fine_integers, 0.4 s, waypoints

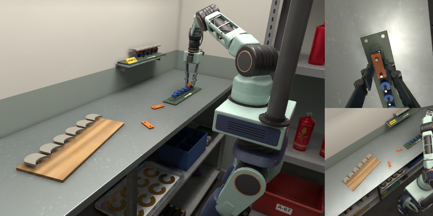R 484 -490 60, 0 0 -100, -100 -1 0, 31. Base. Camera -156 963 531, 46 -80 -38, -86 -51 6
48397,-49039,6016,-22259,22130,-58,3098,0,0,0

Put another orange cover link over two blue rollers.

48503,-46731,9425,-22182,22252,64,3601,-1,-8,0
